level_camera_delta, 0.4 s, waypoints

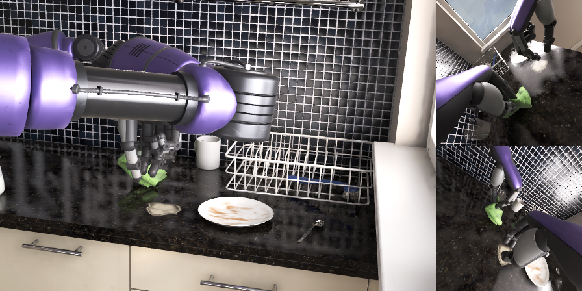R -181 502 1506, 0 100 0, 43 0 90, 24, tips 26 56 217, 41 107 219, 11 107 219, -17 70 116, -38 69 104. L -228 516 1749, 6 100 -1, -95 6 29, 0, tips 25 -68 218, 42 -94 220, 11 -95 219, -18 -75 98, -39 -73 89. Camera 614, 1 27 96, 100 -4 0

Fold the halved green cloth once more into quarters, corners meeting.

R500500500500500500501t500500500i500501500m500500500r500500500l501499500 L521429498496497489499t504476492i497512496m499510495r500499499l501500500
